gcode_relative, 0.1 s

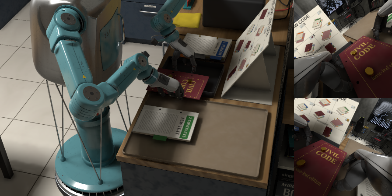R 426 -124 35, 1 33 -94, 100 -4 0, 35, tips 16 12 124, 15 81 126, 6 44 74. L 432 46 34, -1 -13 -99, -100 4 0, 36, tips 16 -12 125, 15 -82 125, 6 -44 74. Base. Camera 806 -1446 1143, -27 73 -63, 95 30 -5

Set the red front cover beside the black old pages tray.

T1 G91 G1 X-0.2 Y-1.7 Z0.3 A0.0 B0.0 C0.0 S37.0
T2 G91 G1 X0.1 Y2.1 Z-0.2 A0.0 B0.0 C0.0 S36.2
